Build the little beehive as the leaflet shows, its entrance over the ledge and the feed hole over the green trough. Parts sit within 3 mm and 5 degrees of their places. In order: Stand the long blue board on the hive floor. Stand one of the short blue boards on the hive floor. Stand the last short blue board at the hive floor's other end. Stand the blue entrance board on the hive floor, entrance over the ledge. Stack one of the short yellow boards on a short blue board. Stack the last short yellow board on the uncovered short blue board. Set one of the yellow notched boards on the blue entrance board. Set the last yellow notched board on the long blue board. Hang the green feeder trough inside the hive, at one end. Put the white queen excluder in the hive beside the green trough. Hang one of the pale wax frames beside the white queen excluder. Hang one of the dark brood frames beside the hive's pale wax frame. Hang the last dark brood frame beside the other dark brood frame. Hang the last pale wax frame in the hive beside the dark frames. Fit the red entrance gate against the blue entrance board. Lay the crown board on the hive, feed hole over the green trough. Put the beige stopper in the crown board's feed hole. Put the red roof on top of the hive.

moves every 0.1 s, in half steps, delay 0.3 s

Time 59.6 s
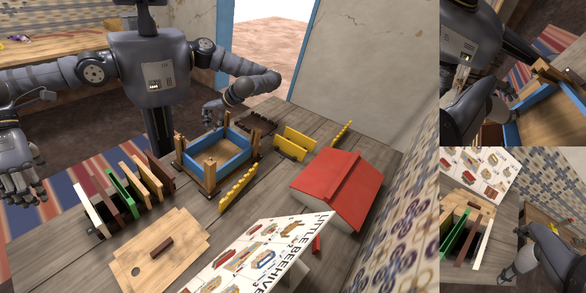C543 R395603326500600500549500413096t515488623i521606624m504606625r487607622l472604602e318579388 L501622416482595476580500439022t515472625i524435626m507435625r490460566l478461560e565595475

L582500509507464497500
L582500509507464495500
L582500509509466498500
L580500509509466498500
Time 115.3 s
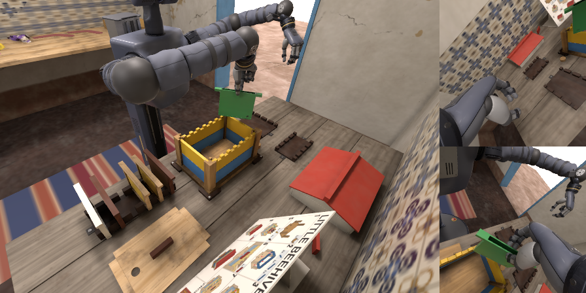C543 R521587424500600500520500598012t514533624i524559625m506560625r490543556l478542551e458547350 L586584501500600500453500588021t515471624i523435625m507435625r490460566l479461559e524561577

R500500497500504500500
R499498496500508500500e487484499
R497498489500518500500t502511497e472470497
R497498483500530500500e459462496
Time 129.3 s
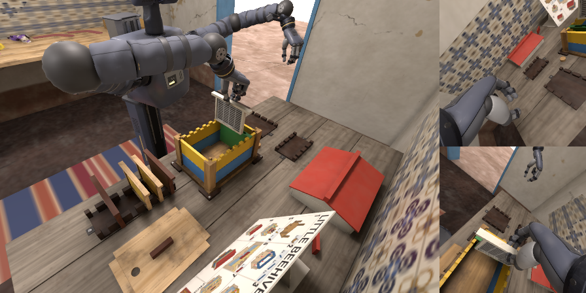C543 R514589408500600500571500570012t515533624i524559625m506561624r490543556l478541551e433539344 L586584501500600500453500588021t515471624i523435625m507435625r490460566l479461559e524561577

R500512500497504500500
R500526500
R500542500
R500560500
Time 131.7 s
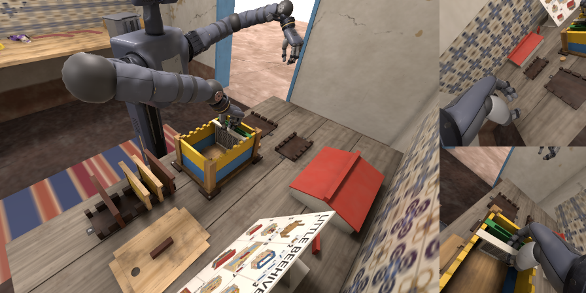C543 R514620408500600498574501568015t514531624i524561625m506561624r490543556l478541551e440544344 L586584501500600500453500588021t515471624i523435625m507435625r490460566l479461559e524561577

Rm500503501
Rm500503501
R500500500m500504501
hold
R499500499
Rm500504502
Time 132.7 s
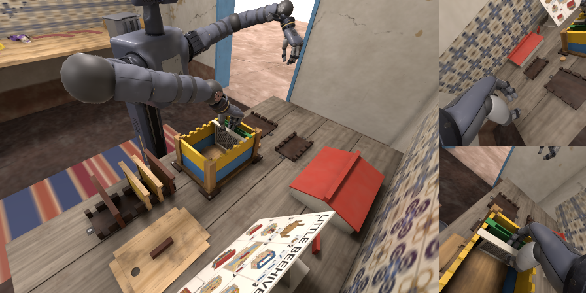C543 R513620407500600498574501568019t514529624i524563625m506564624r490543556l478541551e439544343 L586584501500600500453500588021t515471624i523435625m507435625r490460566l479461559e524561577

R487464493t501496500m500502500r500498504l500499503
R473474482l501497504
R449486463i499502500r500499507l501498505
R428496448r500499505
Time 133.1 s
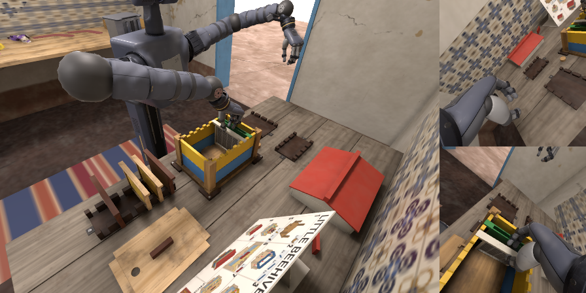C543 R513615407500600498574501568024t514528624i524565625m506568626r490542556l478541551e436543343 L587584501500600500453500588021t515471624i523435625m507435625r490460566l479461559e524561577

R416500439i500501500r500499504
R414500437500498500500m501500500r500500502l500500502
R412500438501498501500r500500502
R414500439501498501500l500500502
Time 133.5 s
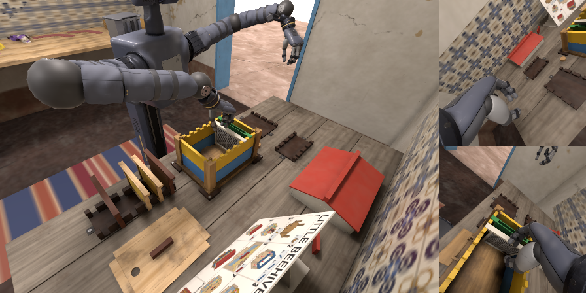C543 R500613398500600498574501568027t515526624i523568625m506568625r490540563l479539557e415550338 L587584501500600500453500588021t515471624i523435625m507435625r490460566l479461559e524561577

R414500439
R412502438500498503500
R412502438e417608544
R414500437500498503500e427596551
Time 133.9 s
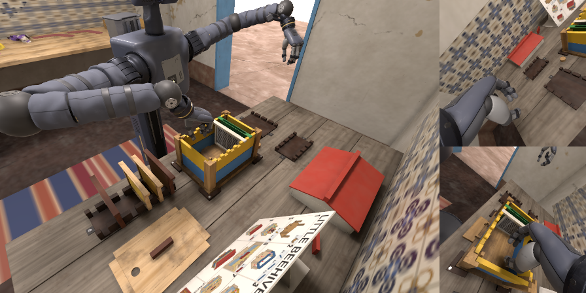C543 R481613385501600499573500569028t515526624i524568625m507568625r490540566l479539559e388572340 L586584501500600500453501588021t515471624i523435625m507435625r490460566l479461559e524561577

R414500437500498503500
R415500438
R421506441500498503500
R431516448
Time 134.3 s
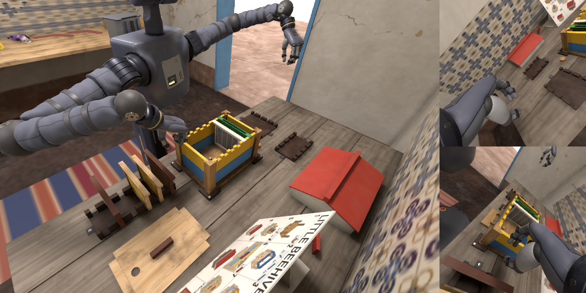C543 R462613371501600500572499569028t515525624i524568625m507568625r490540566l479539559e371594351 L586584501500600500453500588021t515471624i523435625m507435625r490460566l479461559e524561577

R455528466e476524533
R477536483
R493526493
hold
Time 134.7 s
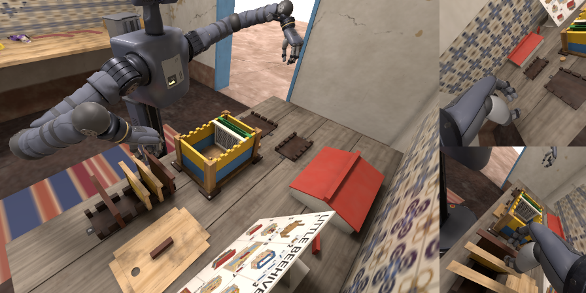C543 R446615359501600500571499570028t515525624i524568625m507568625r490540566l479539559e365605361 L586584501500600500453500588021t515471624i523435625m507435625r490460566l479461559e524561577

hold
hold
R500504500
R500512500
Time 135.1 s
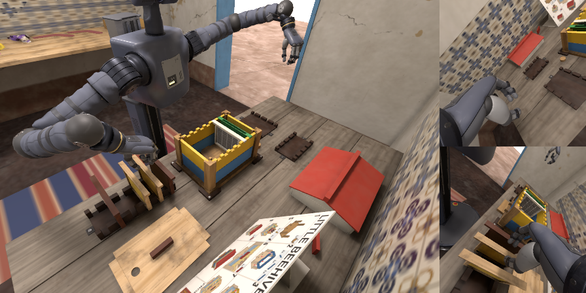C543 R444620358500600500571500570028t515525624i524568625m507568625r490540566l479539559e364606363 L586584501500600500453500588021t515471624i523435625m507435625r490460566l479461559e524561577

R500524500
R500534500
R500528500
R499516499
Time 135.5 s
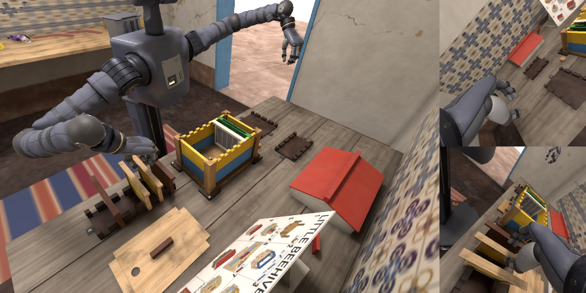C543 R444622358500600500571500570028t515525624i524568625m507568625r490540566l479539559e363607364 L586584501500600500453500588021t515471624i523435625m507435625r490460566l479461559e524561577

R500508500
hold
hold
Rt500503500i500497500m500496500
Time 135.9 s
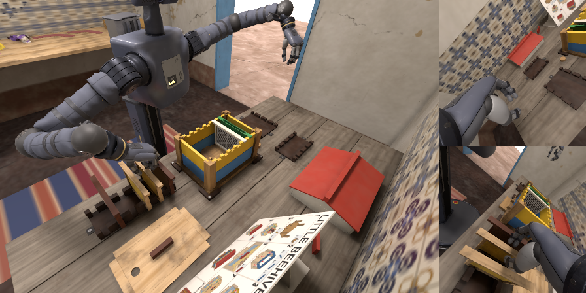C543 R444627358500600500571500570028t515525624i524568625m507568625r490540566l479539559e362608365 L586584501500600500453500588021t515471624i523435625m507435625r490460566l479461559e524561577

Rt500509500i500490500m500495500
Rt500504500i500496500m500495500
Rt500503500i500495500m500495500
Rt500503500i500497500m500495500
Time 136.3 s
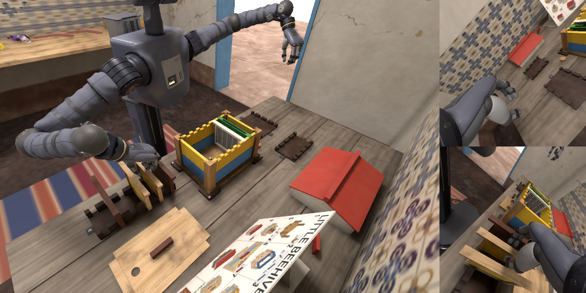C543 R444627358500600500571500570024t515527624i524567625m507566625r490540566l479539559e362608365 L586584501500600500453500588021t515471624i523435625m507435625r490460566l479461559e524561577

hold
Rt500501499i499499499m500499499
Rt500506498i499497499m499497498r500500499l500500499
Rt501511496i499495498m499495497r500500497l501500497
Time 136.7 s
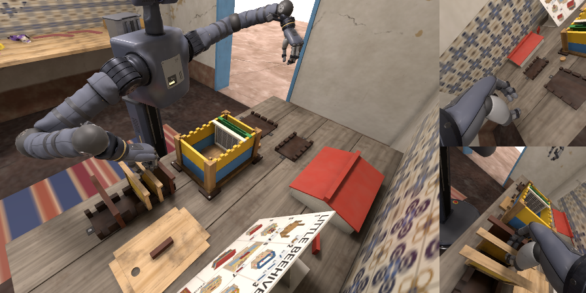C543 R444627358500600500571500570014t515532624i524560626m507560626r490540566l479539559e362608365 L586584501500600500453500588021t515471624i523435625m507435625r490460566l479461559e524561577

Rt501512497
R500498500i499494498m500495498r500500497l501501497
R499490501r500500497
R500476500r500500497l500501498
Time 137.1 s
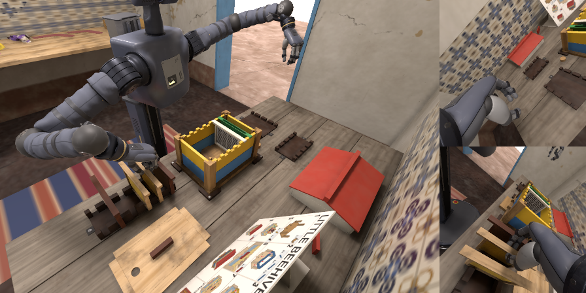C543 R444627358500600500571500570012t515533624i524560625m506560625r490540564l479539557e362608365 L586584501500600500453500588021t515471624i523435625m507435625r490460566l479461559e524561577

R500446500r500500497l500500498
R500418500
R503402503r500501497l500501498e523460458
R511398508e528448452
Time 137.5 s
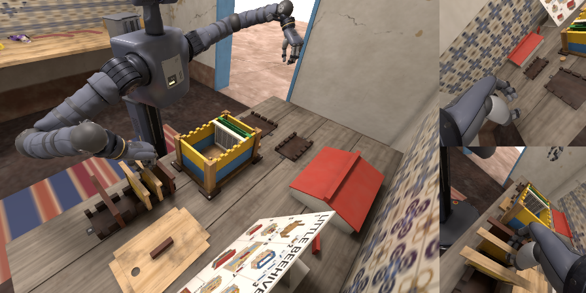C543 R444623358500600500571500570012t515533624i524560625m506560625r490540560l479540554e364607363 L586584501500600500453500588021t515471624i523435625m507435625r490460566l479461559e524561577

R528404520e534440449
R545412531r499501499l500501499
R562430542
R575448549
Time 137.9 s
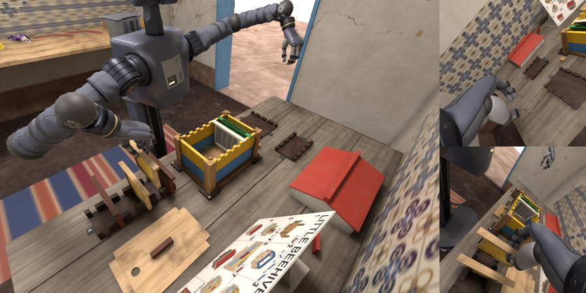C543 R446602359500600500571500570012t515533624i524560625m506560625r491541557l479541552e370596353 L586584501500600500453500588021t515471624i523435625m507435625r490460566l479461559e524561577

R581470555r500501499
R585488559
R588498559
R589502561
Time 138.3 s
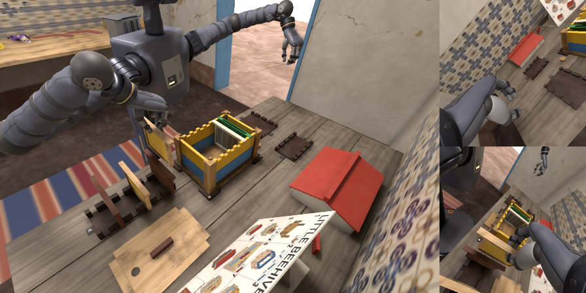C543 R461588369499600500571501570012t515533624i524560625m506560625r490542557l478542551e381578343 L586584501500600500453500588021t515471624i523435625m507435625r490460566l479461559e524561577

R589504561e576424486
R589502561
R588502559
R586502558
